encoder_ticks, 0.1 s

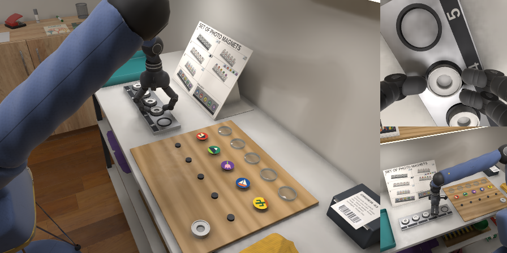R joints 130 8 -115 104 -61 33 34, 671 115 32, 0 1 -100, -89 46 0, 44, tips 0 -34 159, 15 33 160, -15 33 160. Torso joints 372. Base. Camera 338 -868 672, 36 74 -57, 90 -44 0
3527,2138,735,3235,1355,2427,2433,44,0,-34,159,15,33,160,-15,33,160,372,0,0,2048

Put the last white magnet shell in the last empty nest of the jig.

3533,2138,732,3235,1358,2432,2433,44,0,-34,159,15,33,160,-15,33,160,372,0,0,2048
